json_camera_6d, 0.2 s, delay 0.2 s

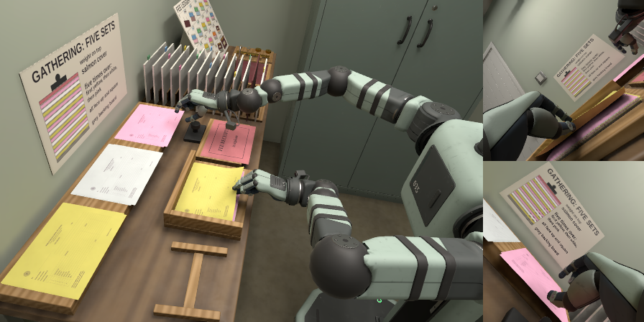R -173 -137 982, -72 49 50, -69 -62 -38, 16, tips 12 20 104, 13 59 105, 5 37 63, -8 34 55. L -8 68 803, -84 33 44, 54 61 58, 0, tips 12 -33 105, 14 -44 106, 5 -37 58, -8 -35 51. Base. Camera 610, 11 -77 -63
{"right": {"position": [-0.173, -0.137, 0.982], "rotation": [-0.121, 0.614, -0.780, -0.686, -0.620, -0.382], "gripper": 0.016, "thumb": [0.012, 0.020, 0.104], "index": [0.013, 0.059, 0.105], "middle": [0.005, 0.037, 0.063], "ring": [-0.008, 0.034, 0.055]}, "left": {"position": [-0.008, 0.068, 0.803], "rotation": [0.076, -0.720, 0.689, 0.540, 0.611, 0.579], "gripper": 0.000, "thumb": [0.012, -0.033, 0.105], "index": [0.014, -0.044, 0.106], "middle": [0.005, -0.037, 0.058], "ring": [-0.008, -0.035, 0.051]}, "base": [0.000, 0.000, 0.000]}

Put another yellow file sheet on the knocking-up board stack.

{"right": {"position": [-0.172, -0.137, 0.982], "rotation": [-0.121, 0.614, -0.780, -0.686, -0.620, -0.382], "gripper": 0.016, "thumb": [0.012, 0.020, 0.104], "index": [0.013, 0.059, 0.105], "middle": [0.005, 0.037, 0.063], "ring": [-0.008, 0.034, 0.056]}, "left": {"position": [-0.011, 0.070, 0.807], "rotation": [0.129, -0.635, 0.762, 0.651, 0.634, 0.418], "gripper": 0.000, "thumb": [0.012, -0.031, 0.104], "index": [0.013, -0.048, 0.106], "middle": [0.005, -0.037, 0.062], "ring": [-0.008, -0.034, 0.055]}, "base": [0.000, 0.000, 0.000]}
